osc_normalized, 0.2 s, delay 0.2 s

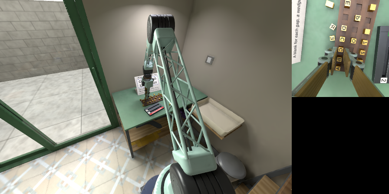R 851 -256 63, 0 0 -100, -100 2 0, 19. Base. Camera 55 171 804, 68 -35 -64, -46 -89 0

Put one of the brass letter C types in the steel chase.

[0.001, 0.001, -0.033, 0.000, 0.000, 0.000, 0.78, 0.000, 0.000, 0.000]
